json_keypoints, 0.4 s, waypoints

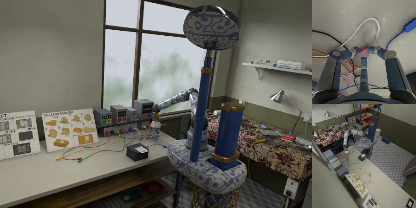R 531 -26 32, -8 0 -100, -52 85 5, 24, tips 0 -20 147, 17 10 147, -18 10 147. Base. Camera -876 1141 818, 75 -61 -26, -61 -79 9
{"arm": {"points": [541.0, -26.2, 152.1, 542.8, -44.6, 31.5, 519.7, -7.1, 33.5], "thumb": [0.0, -20.3, 146.8], "index": [17.1, 9.7, 146.7], "middle": [-17.5, 10.0, 146.8]}, "base": [0.0, 0.0, 0.000]}

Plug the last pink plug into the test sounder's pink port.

{"arm": {"points": [540.7, -27.6, 136.2, 543.0, -45.4, 15.4, 519.9, -7.4, 17.6], "thumb": [0.0, -20.5, 147.3], "index": [17.4, 9.9, 146.9], "middle": [-17.7, 10.2, 146.9]}, "base": [0.2, 0.0, 0.000]}
